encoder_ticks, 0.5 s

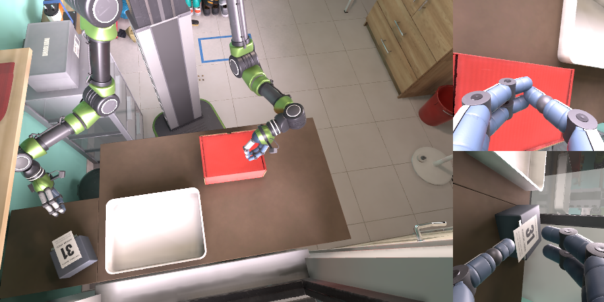R joints 70 17 84 22 -93 -70, 417 -669 146, 89 5 -45, 45 2 89, 30, tips 0 -24 145, 12 23 147, -12 23 147. L joints 2 17 91 73 -102 88, 573 61 197, 13 -53 -84, -28 -83 48, 0, tips 0 3 144, 12 -5 147, -12 -6 146. Torso joints 691. Base. Camera 849 -227 1171, -32 21 -93, 47 88 3
2842,2239,3001,2301,986,1250,30,0,-24,145,12,23,147,-12,23,147,2072,2237,3080,2879,888,3053,0,0,3,144,12,-5,147,-12,-6,146,691,0,0,2048

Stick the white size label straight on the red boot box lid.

2865,2319,2743,2420,1158,1133,30,0,-24,145,12,23,147,-12,23,147,2072,2238,3079,2879,888,3053,0,0,3,144,12,-4,146,-12,-6,146,691,0,0,2048
